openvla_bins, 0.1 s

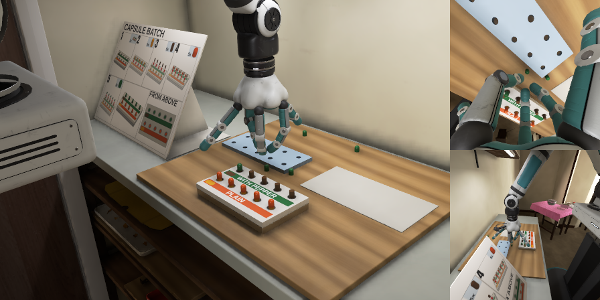R 77 -10 921, 8 91 41, 46 33 -82, 17, tips 0 -16 146, 112 -36 129, 10 14 146, -10 14 146, -114 -37 128. Base. Camera 451, -8 -91 -41

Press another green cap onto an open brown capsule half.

129 128 128 130 132 129 28 128 128 128 128 128 128 128 128 128 128 128 128 128 128 128 128 128 128
